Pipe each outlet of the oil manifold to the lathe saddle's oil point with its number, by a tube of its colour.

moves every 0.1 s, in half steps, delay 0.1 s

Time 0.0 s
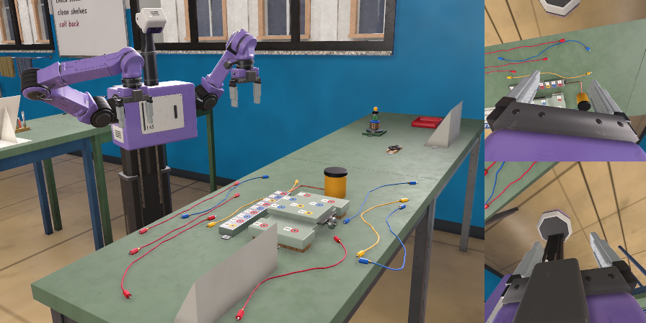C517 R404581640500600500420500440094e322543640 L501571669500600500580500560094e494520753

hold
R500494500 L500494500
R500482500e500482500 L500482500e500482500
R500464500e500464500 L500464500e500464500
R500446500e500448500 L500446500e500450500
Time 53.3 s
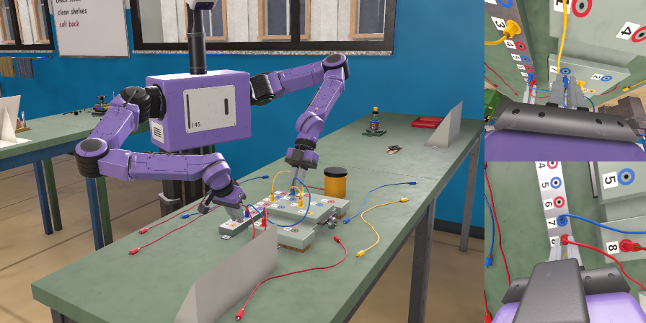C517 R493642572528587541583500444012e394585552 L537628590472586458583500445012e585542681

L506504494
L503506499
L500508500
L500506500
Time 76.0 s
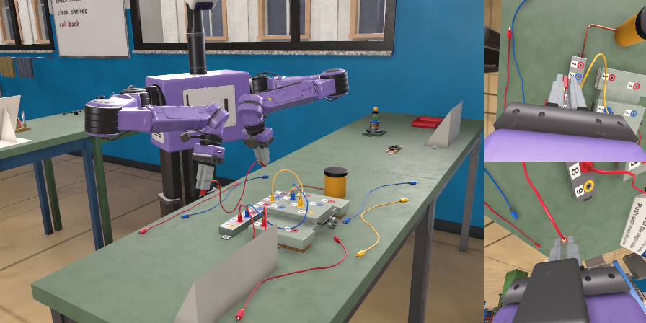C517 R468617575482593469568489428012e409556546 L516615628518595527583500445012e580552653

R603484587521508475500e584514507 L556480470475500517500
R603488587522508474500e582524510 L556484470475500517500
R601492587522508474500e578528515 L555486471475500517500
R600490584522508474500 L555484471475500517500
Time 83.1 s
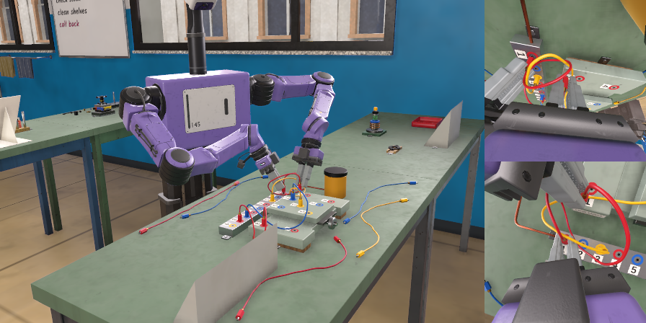C517 R530640630550586493485500401012e449599571 L546635618472587458583500444012e578562720

R498518499499500502500 L526498467
R498522499499500502500 L517498478
R500520500 L509500489
hold
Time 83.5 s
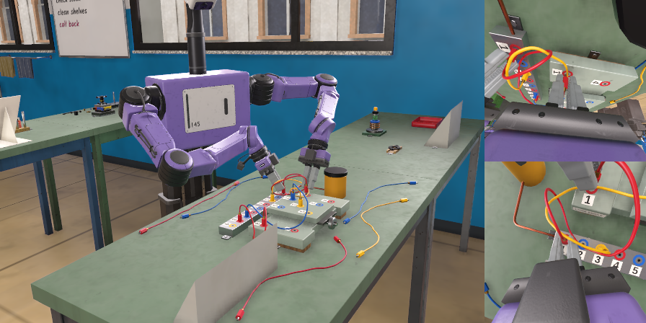C517 R530641630551586492485500401012e448600571 L551634613472587459583500444012e580563715

hold
hold
L503500499
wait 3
L504502498
hold
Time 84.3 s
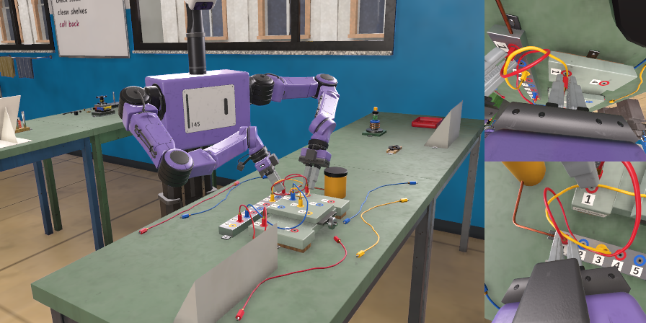C517 R530641630551586492485499401012e448600571 L551634612472587458583500444012e580563714

hold
hold
R501518498 L515500495
R501520498 L528500490
R501522498 L541500481
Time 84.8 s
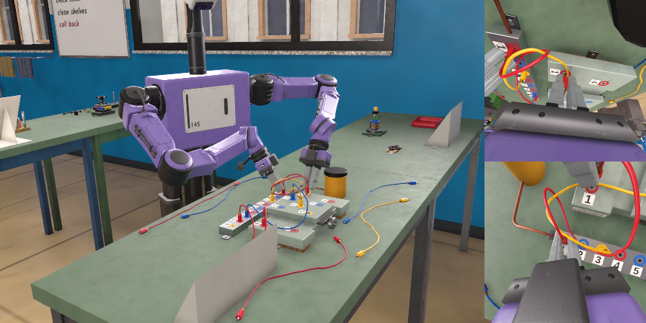C517 R530641630551586492485500401012e448600571 L552635612472587458583500444012e580563714

R501522498 L540502479
L531502482
R502522497 L515502491
R502524497 L490500505500498500500
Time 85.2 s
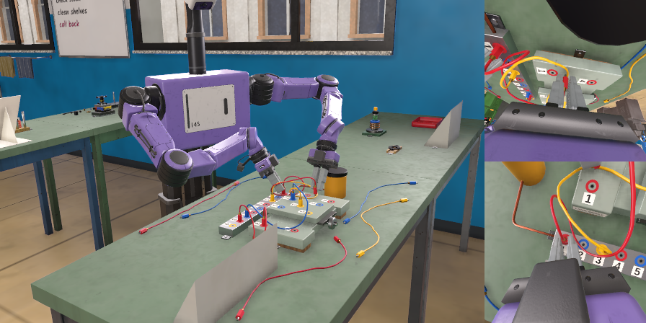C517 R530642630551585492485500401012e448600571 L558635609472587459583500444012e582564712

L467500517
R502526497 L461500523
L468500520
L483500511
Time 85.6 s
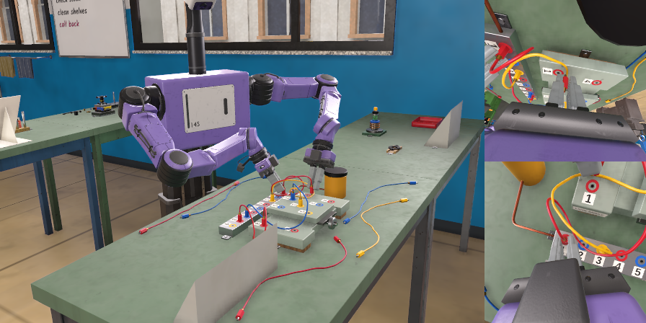C517 R530642630552585492485500401012e447600571 L554634611473587458583499445012e581564714

L493502503
hold
hold
hold
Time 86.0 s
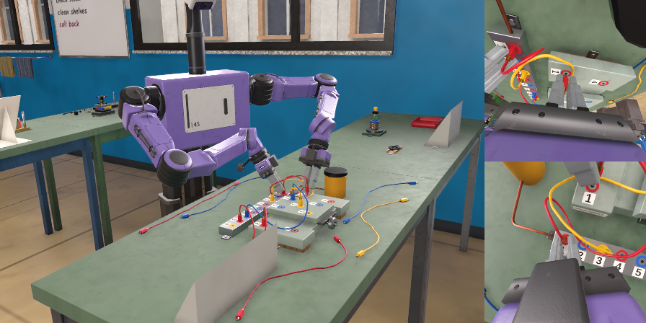C517 R530642630552585492485500401012e447600571 L551634612473587458583500445012e580563715

hold
hold
hold
L506502499
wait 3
R499512497
R498502499
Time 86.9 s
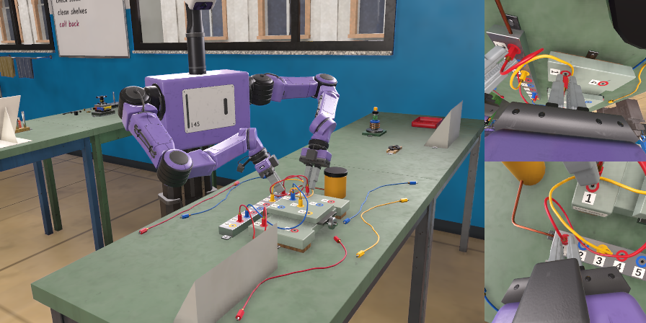C517 R530642630552585492485500401012e447600571 L551634612473587458583500445012e580563715

R498500499 L501502498
hold
hold
hold
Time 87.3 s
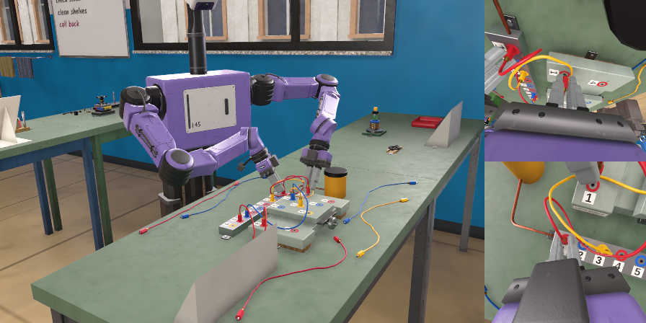C517 R530642630550587492485500401012e448600571 L552635612473587458583500445012e580563715

hold
L498504499
L497506501501502503500
L497512501
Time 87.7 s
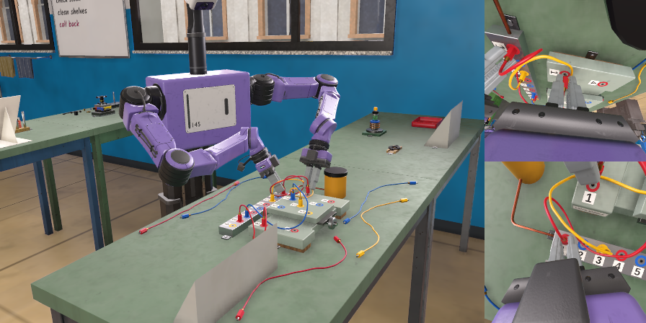C517 R530642630550587492485500401012e448600571 L552635612473587458583500445012e580563714

L497514501
L500518500
L500520500501500498500
L502520501
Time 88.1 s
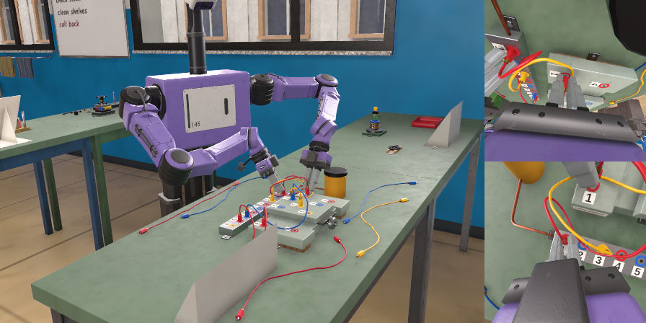C517 R530642630550586492485500401012e448600571 L551636612471586458583501444012e580564714

hold
hold
hold
hold
L502518501
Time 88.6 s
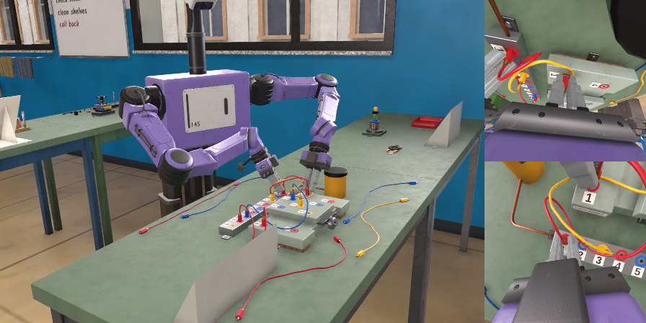C517 R530642630550586492485500401012e448600571 L551636612471586457583500444012e580564714

L502520501
L502522501
L503522502
hold
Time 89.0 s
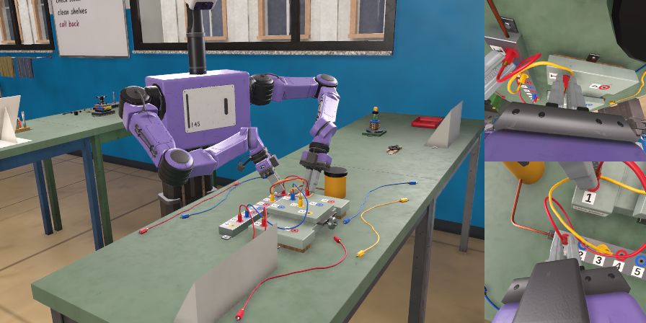C517 R530642630550586492485500401012e448600571 L551637612471586457583500444012e580564714

hold
L502510501
L502502501
L500500500
hold
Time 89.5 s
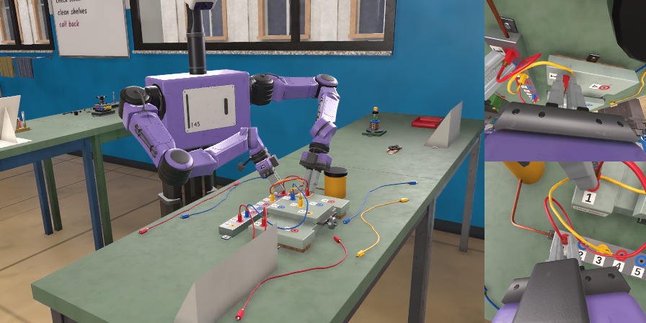C517 R530642630550586492485500401012e448600571 L551637612471586458583500444012e580564714

hold
R498500499500500500515 L500500500500500500515
hold
hold
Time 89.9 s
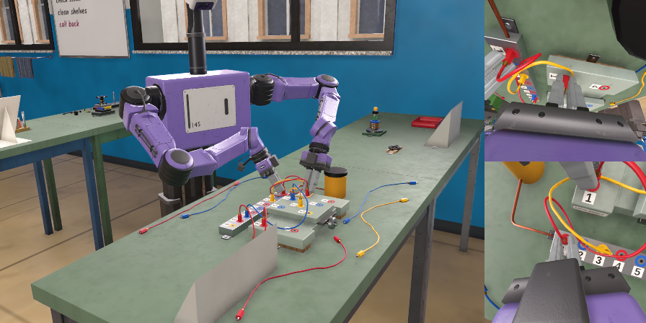C517 R530642630550587492485500401021e448600571 L551637612471586459583500444018e581564714

hold
R499498502 L502498501
R494488501e499504502 L504488505
R486476503 L507476512501500498500
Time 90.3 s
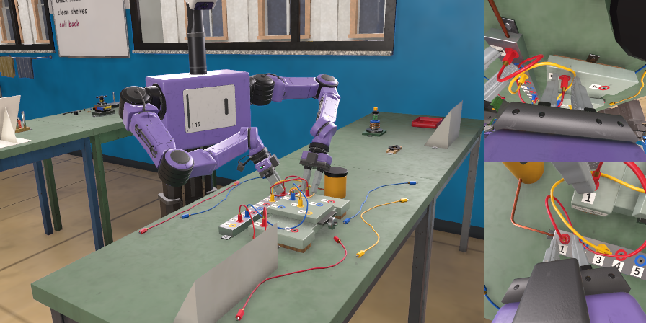C517 R530642630550587492485500401027e448600571 L552637613471586459583501444027e580564714

R473456504501500503500 L515456521502504494500
R465436506498498506500 L519436529503508488500
R460416507498496511500e513468487 L522414531507514478500
R462406504498494513500e519460486 L522406529511516472500
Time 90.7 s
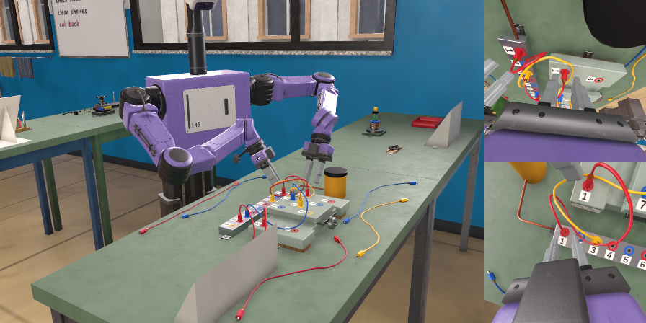C517 R525633631548587493486499401027e448598569 L554628617474588461581497442027e578562719

R462414485500494514500e506456476 L523416513514520468500
R461430460500494514500e491454466 L522436493512520467500
R462448434501494517500e466464456 L521458471512522467500
R461460417501492517500e450470453 L521472457512520467500
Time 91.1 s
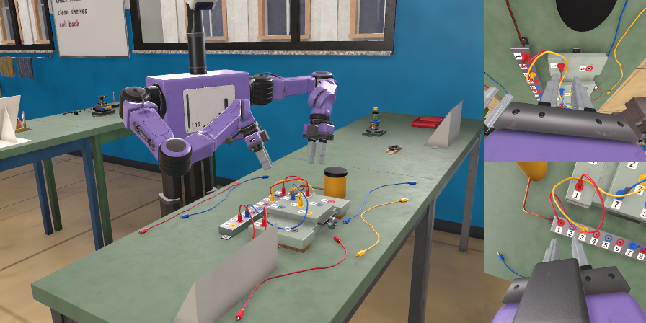C517 R518618627541591494490498401027e449590565 L558614619488595469572487432027e578560719

R461472403501492517500e435476453 L519484448512520467500e534518408
R460478393499494516500e427482457 L519492441512520467500
R462484387499494516500 L518500435512520467500
R461488381499494516500 L519506431510520466500
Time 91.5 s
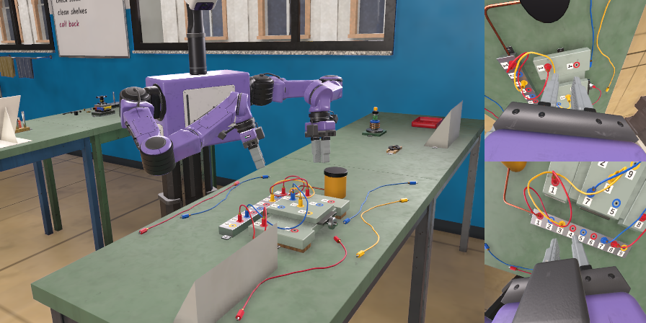C517 R511613610532595496495497400027e438586557 L562611609504597478559480422027e584562704

R461492377500494514500e418488472 L518510428510520466500
R461494374500494514500e420492479 L519512427510520466500
R461496374499494516500e429492485 L519514424512520467500
R460498371499492516500e438486488 L519516424511520464500
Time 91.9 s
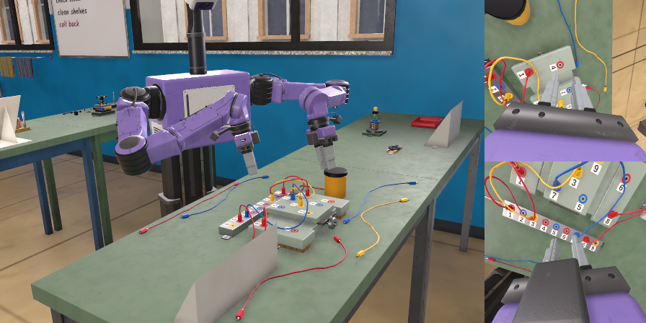C517 R504612587523597497499497400027e423584551 L566613596522596483543475413027e587565684

R463498371499492516500e446488491 L519518424510520466500
R461498369500494514500e449488493 L519518424510522466500
R460498371500494514500e464488496 L518520421512522467500
R460498371497494515500e472486496 L518520421510520466500
